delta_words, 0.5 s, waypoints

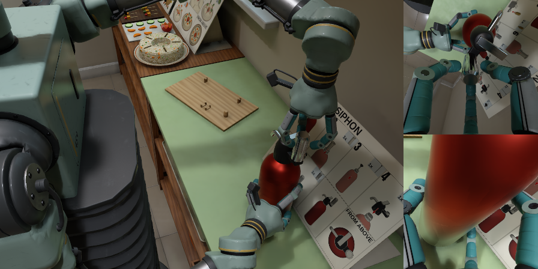R 209 750 553, 57 24 78, 81 0 -59, 110, tips 0 -77 146, 48 30 148, -47 29 148. L 213 517 533, 0 100 1, 13 -1 99, 36, tips 0 26 147, 23 -13 146, -23 -13 146. Base. Camera 850, 0 69 73, 100 0 0

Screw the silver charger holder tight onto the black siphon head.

R up 1 tipaway 0 close 15t499522504i501486500m503486499 L up 1 ccw 32 close 10t500493500i495503500m504502501 B500500500
